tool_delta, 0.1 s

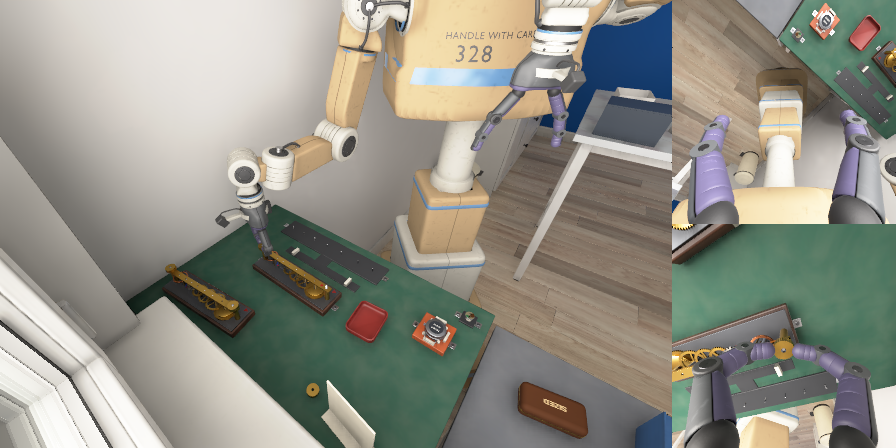R -202 558 578, 0 100 0, -51 0 86, 18, tips 0 -18 129, 0 17 130. L 326 258 534, 0 100 0, -100 0 -5, 126, tips 0 75 146, 0 -74 147. Base. Camera 1448, -2 64 77, 100 2 0

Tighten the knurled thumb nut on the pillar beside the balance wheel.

R500501501499500553485t500508496i500487493 L500500500 B500500500
